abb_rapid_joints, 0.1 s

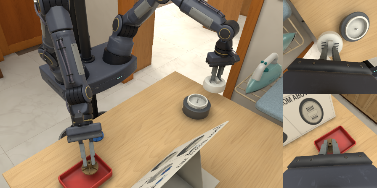R joints -15 35 -36 111 38 -14 151, 563 -368 911, 64 -33 -70, -46 -89 0, 15. L joints -14 47 -34 62 4 73 138, 596 283 971, 0 0 -100, -51 -86 0, 15. Torso joints 500. Base. Camera 1019 -581 1591, -56 54 -63, 68 74 3
T_ROB_R: MoveAbsJ [-14.7,35.4,-35.7,110.6,38.5,-13.8,151.4], vmax, fine, tool0;
T_ROB_R: g_MoveTo 14.9;
T_ROB_L: MoveAbsJ [-13.8,47.1,-33.8,61.8,4.4,72.6,138.3], vmax, fine, tool0;
T_ROB_L: g_MoveTo 15.2;
Set_torso [499.6];
Set_base [0.0,0.0,0.0];

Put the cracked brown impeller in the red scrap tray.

T_ROB_R: MoveAbsJ [-7.7,36.9,-28.2,110.5,36.2,-18.0,151.7], vmax, fine, tool0;
T_ROB_R: g_MoveTo 0.3;
T_ROB_L: MoveAbsJ [-13.9,46.9,-33.9,61.8,4.3,72.6,138.3], vmax, fine, tool0;
T_ROB_L: g_MoveTo 0.0;
Set_base [0.0,-0.1,0.0];
